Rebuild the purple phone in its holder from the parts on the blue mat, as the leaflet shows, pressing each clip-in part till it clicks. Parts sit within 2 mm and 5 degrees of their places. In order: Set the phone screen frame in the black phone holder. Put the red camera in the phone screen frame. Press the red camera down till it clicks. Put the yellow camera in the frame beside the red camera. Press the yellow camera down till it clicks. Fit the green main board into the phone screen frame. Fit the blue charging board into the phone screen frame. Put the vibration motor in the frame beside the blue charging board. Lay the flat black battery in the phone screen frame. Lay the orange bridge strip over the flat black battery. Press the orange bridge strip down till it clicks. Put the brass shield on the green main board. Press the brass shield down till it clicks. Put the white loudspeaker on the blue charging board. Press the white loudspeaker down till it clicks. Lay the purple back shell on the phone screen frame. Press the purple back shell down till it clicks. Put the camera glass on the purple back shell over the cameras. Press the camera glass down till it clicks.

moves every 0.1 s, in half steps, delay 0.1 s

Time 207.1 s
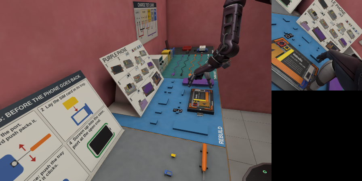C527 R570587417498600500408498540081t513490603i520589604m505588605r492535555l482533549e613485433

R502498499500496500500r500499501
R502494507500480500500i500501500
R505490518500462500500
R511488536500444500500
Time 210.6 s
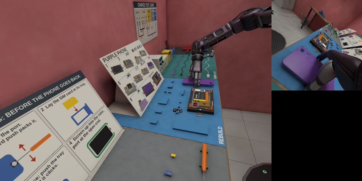C527 R580596450500600500460500408081t513492604i520585605m505587605r492534555l482533550e639520447

Rt500506500m500495500
Rt500501500i501500500m500495500
Rt500502500i500499500m500499500
Rt500507502i500497501m500498501
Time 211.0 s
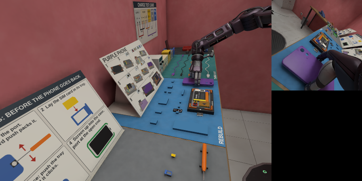C527 R580596450500600500460500408076t513495604i520583605m505583605r492534555l482533550e639520447

Rt500514502i499494501m500497500r500500498l500500498
R501494498t500514502m500495500l501500498e504508499
R501488498i499493501m500494500r500500497e506504500
R501480496l501501498e504494501
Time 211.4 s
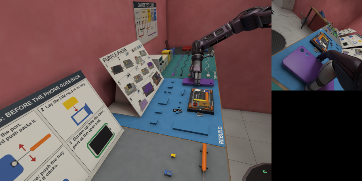C527 R580595450500600500460500408074t512496605i520583605m505583605r492534554l482533548e640521447

R499474496i500493501r500500498
R499476496r500500498l500500498
R499486498
Rr499500498l500500498
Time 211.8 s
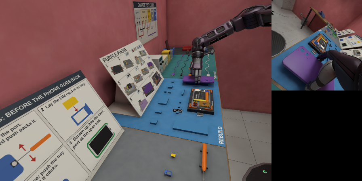C527 R580591449500600501460500408074t512496604i520583605m505583605r492534551l483533546e641518447

hold
Rt501512501r500500498l500500498
R500498494500504500500
R496492484500518500500
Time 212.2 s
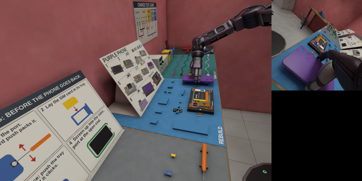C527 R580591450500600500460500408074t512496604i520583605m505583605r492534549l482533544e641518447

R492486469500536500500r500501499l500501499
R485484448500554500500
R481488428500566500500
R478490417500572500500
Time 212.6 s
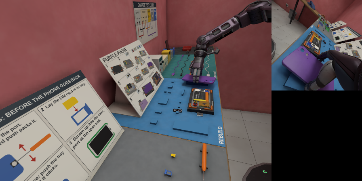C527 R578588441500600501432501427074t513496604i520582605m505583605r492535548l482534543e647510447

R476492414499572502500r499501499l500501500
R477494421499564502500
R480496430498554501500
R481498434498552501500
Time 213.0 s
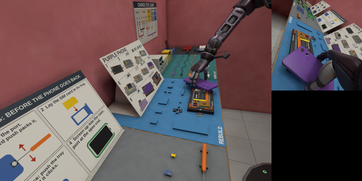C527 R573587425500600500407500464074t513496604i520582605m505583605r491535547l482535543e635491443

R479500428499558502500
R477504421502566501500
R477508419502572501500
R482510424502572501500
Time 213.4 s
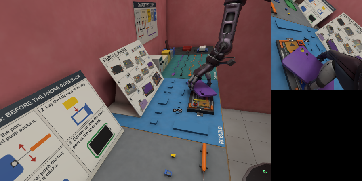C527 R569587412500600500400500501074t513496604i520582605m505583605r491535547l482535543e616483434

R489510443502562501500
R494510463501546498500
R495506480500526500500
hold
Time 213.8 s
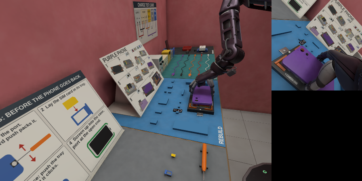C527 R567590401500600500408500539074t513496604i520582605m505583605r491535547l482535543e605492431

hold
hold
R499498502502500501500t500509501i499495501m500496500r500501499
R499500502504500501500t500507501i499496501r500501500
R499508502t500506501m500497500r500500501l500500501
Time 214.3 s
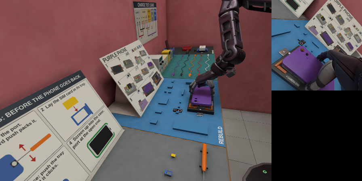C527 R566590401500600501409499541074t513496604i520583605m505583605r491536547l482535543e604494431

R500514500i500496501l501499501
R501514498t500505501i500497500m500498500r500499502l501499502
R501510498r500499502
R502506499t500505501l500499502
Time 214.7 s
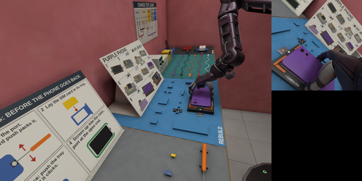C527 R566592402499600502409499541075t513495604i520583605m505583605r491535549l482534544e603496431

Rr500500502
hold
R501500498r500500501
Rt500504501l501500501
Rt500502500i500499500m500499500
Rt500501500i500501500m500501500l500500499
Rt500498500i500502500m500502500l500500499
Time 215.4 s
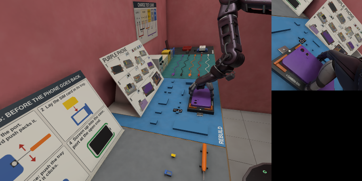C527 R566593402499600502409499540076t512495604i520583605m505583605r491535551l482533547e603497431

Rt500496500i500504500m500504500
Rt500495499i500505499m500505500r500500501l500500501
Rt500498500i500503500m500503500r500500502
Rl501499502
Rr500500502l501499502
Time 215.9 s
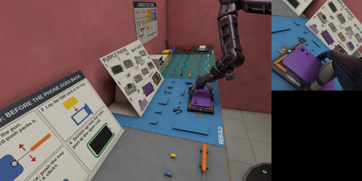C527 R566593402499600502409499540081t512490603i520589604m505588605r491535552l482533547e603497431

hold
Rr500500501l500500501
Rr500500501l500500501
hold
R501490498
R501476498r500499501l500501501
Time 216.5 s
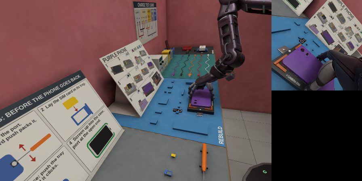C527 R566592402499600502409499541081t512491604i520588605m505588605r492534555l482532549e603496431

R501472498
hold
hold
hold
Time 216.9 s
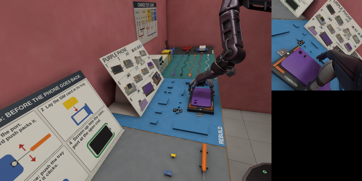C527 R566589402499600502409499540081t512491604i520588605m505588605r492534556l482533550e604493431

Rt500508501i500495501m500494500
Rt500515501i500488501m500488500
R501498498498500499500i500488500m500488500
Rt500509500i500490500m500489500
Ri500497500m500495500
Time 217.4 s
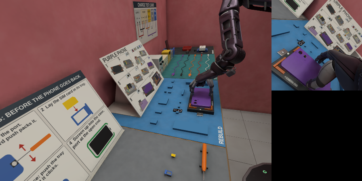C527 R566589402500600501409499540059t512504605i520576605m505577605r492534556l482533550e605493431

Rt500505500i500499500m500498500
Rt501514499i500495500m500495500r500500498l501500498
Rt500504500i500499500m500498500r500500499l501500500
R499498498498500499500t500496500i500499500m500499500r500500501
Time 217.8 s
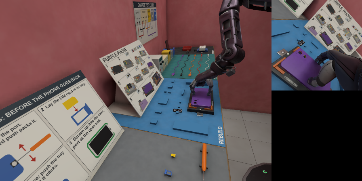C527 R566589402500600501409499541043t513515604i520571606m505570605r492534554l482533549e605492431

Rr500500501l500500501
Rm500501500
R501500498
R501502498
R501506498
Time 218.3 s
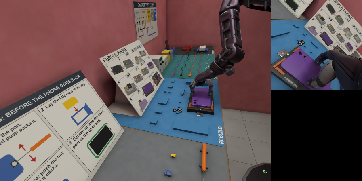C527 R566589402500600500409500541052t512507605i520572606m505571605r492534556l482533550e605492431

R501512498
R502516499
R502520499
R502526499
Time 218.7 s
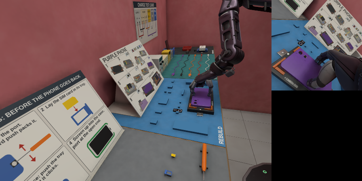C527 R566590402499600500409499540052t512507605i520572606m505571605r492534556l482533550e604493431

R502528499
R502532499
Ri500499500
R502530499t501501500m500501501
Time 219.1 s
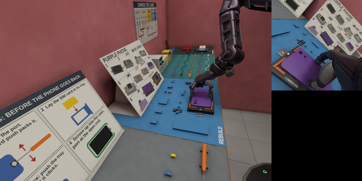C527 R566590402499600500409499540053t512506604i520572605m505571605r492534556l482533550e604494431

R502518499
R502502499
R502488499t501501501i501499500
R503478497
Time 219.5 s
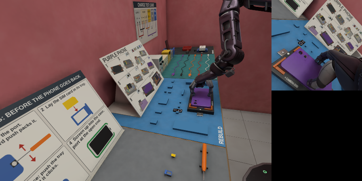C527 R566590402500600500408500540052t513507604i520572605m505571605r492534556l482533550e604493431

R504478495
Rt499500500i500501500
hold
hold
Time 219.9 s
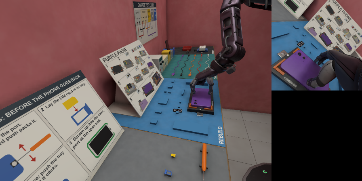C527 R566587401500600500409500541052t513507605i521571605m505572606r492534556l482533550e606491431

hold
B505504494
R501498498 B514512484
B525521473
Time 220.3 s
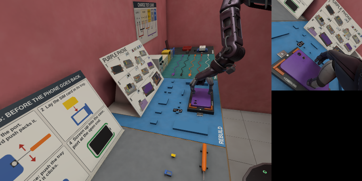C527 R567587402500600500409500542052t512507605i520572605m505572606r492534556l482533550e607490429

B534527465
B541533457
B546536451
B549539447
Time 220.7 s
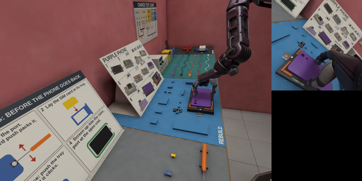C527 R568586396500600500413500550052t512507605i520572605m505572606r492534556l482533550e610490421

B550539448
B548537450
B543533455
R499502502 B536528461
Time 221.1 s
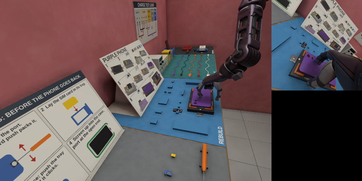C527 R569586388500600500422500563052t512507605i520572605m505572606r492534556l482533550e614490406

B527522470
B517515480
B507506492
hold
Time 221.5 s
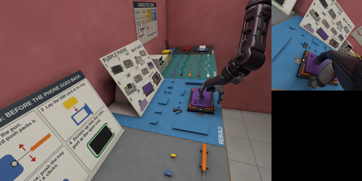C527 R568587383500600500429500570052t512507605i520572605m505572606r492534556l482533550e616490397

hold
hold
hold
hold
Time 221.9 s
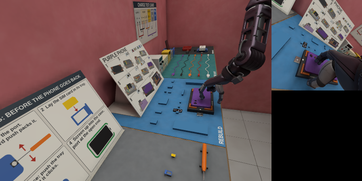C527 R569587384500600500429500570052t512507605i520572605m505572606r492534556l482533550e616490397

hold
hold
hold
Rt500498500i499502500m500496499
Rt500493501i497508501m499484492
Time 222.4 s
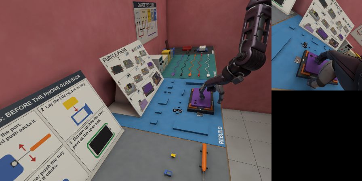C527 R569587384500600500429500570052t512507605i520572605m505572606r492534556l482533550e616490397

Rt500487500i494513500m499468475
Rt500485498i494514498m500472466
Ri495509498m501482467
Rm500494480
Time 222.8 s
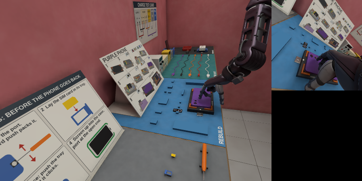C527 R569587384500600500429500570056t512495605i515585605m504542583r492534556l482533550e616490397

Rm501498491
hold
hold
R485500500500494500500t501504501i500496501
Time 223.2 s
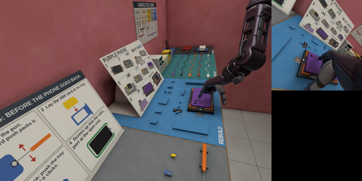C527 R569587384500600500429500570060t512490603i513588604m505537563r492534556l482533550e616490397

R469500500500488500500t501510499i500490496
R449502502500484500500t501515494i500488492
R435504502500480500500t500515488i500490489
R424506504500478500500t500512492i500493495
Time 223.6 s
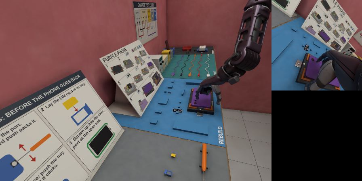C527 R562587384500600500423500564040t513503601i513574600m506537563r492534556l482533550e614493398

R420508504502478501500t500513498i501487498m500500498r500500498l500500498
R417512506502478501500t499501496i500497495m499500500r500501500l500499500
R422516505500476500500t500505498i501494498m500500499r500500499l500500499
R431522503500478500500t500494498i500505496m500500501r500500501l500500501
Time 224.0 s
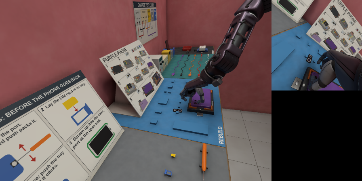C527 R545589386501600500414500551025t513513593i513565594m505536562r492534555l482533549e610502398

R443526503499482502500t500497498
R462528502501484502500t500496498i499504498
R479526500501488502500
R494516498
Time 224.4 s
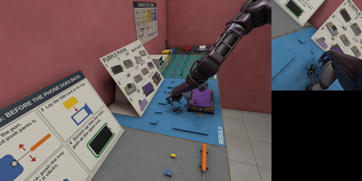C527 R536594386500600500409500541030t513510591i513569592m505536562r492534555l482533550e608510399

R499504498500498500500
R501500498
hold
hold
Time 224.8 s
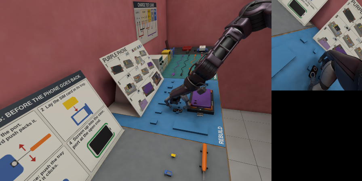C527 R535596386500600500407500538031t513510591i513569592m505537562r492534555l482533550e608513398

R501510498
R500518500
R500522500
R500516500
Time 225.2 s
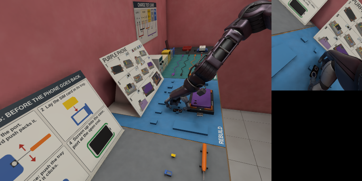C527 R535599387500600500407500538031t513510591i513569592m505537562r492534555l482533550e607515398

hold
hold
Rt499500500
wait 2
Rt500505500i501495500
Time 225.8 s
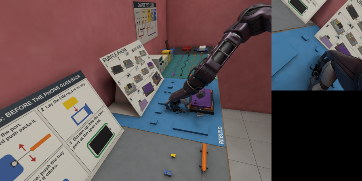C527 R534600386500600500408500538031t514509591i513569592m505537562r492534555l482533550e607517398

hold
Ri501495500
Rt500504500i501495500
Ri500495500
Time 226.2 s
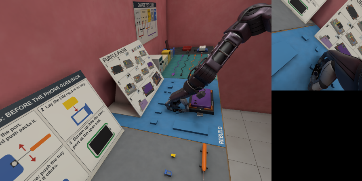C527 R535600387500600500408500538023t514514591i514563592m505537562r492534555l482533550e607516398

R501500498t499503500i500495500
Rt499499499i500499499
Rt499502499i501497499m500500498r500500499l501500499
R502496499m500500497r500500497l501500498
R502490499
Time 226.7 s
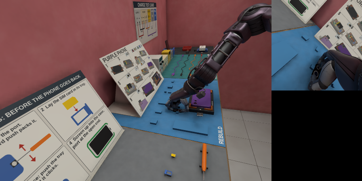C527 R534600387500600500408500538022t514514591i514561591m505537562r492534555l482533550e607517398

R501482498i500497499m500500497l500500498
R501472498r500501498l500500498
R501474498m500500498
R501484498
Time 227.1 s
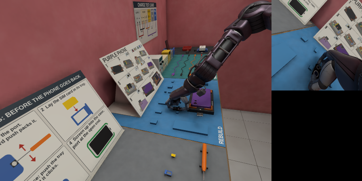C527 R535597387500600500408500538021t514515591i514562592m505537558r492534552l482533547e608514398

hold
hold
hold
R502490499499518502500
